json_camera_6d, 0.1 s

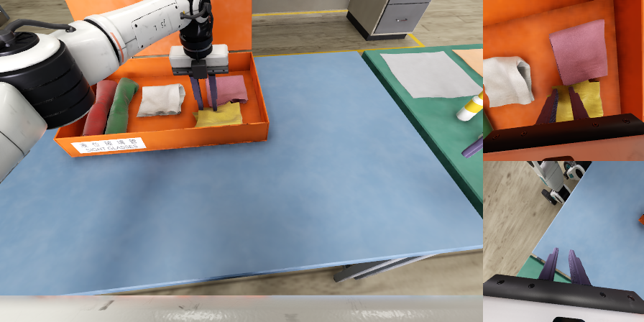R 358 -6 327, 0 57 82, -55 -68 48, 27. L -96 -158 641, 0 54 84, 100 -5 3, 28. Base. Head 0 55. Camera 461, 0 -57 -82
{"right": {"position": [0.358, -0.006, 0.327], "rotation": [-0.835, 0.450, -0.317, -0.551, -0.685, 0.477], "gripper": 0.027}, "left": {"position": [-0.096, -0.158, 0.641], "rotation": [-0.057, -0.839, 0.542, 0.998, -0.048, 0.029], "gripper": 0.028}, "base": [0.000, 0.000, 0.000], "head": [-0.001, 0.959]}

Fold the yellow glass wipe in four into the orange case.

{"right": {"position": [0.358, -0.006, 0.327], "rotation": [-0.835, 0.450, -0.317, -0.551, -0.685, 0.477], "gripper": 0.027}, "left": {"position": [-0.096, -0.156, 0.644], "rotation": [-0.057, -0.839, 0.541, 0.998, -0.048, 0.030], "gripper": 0.028}, "base": [0.000, 0.000, 0.000], "head": [0.000, 0.959]}
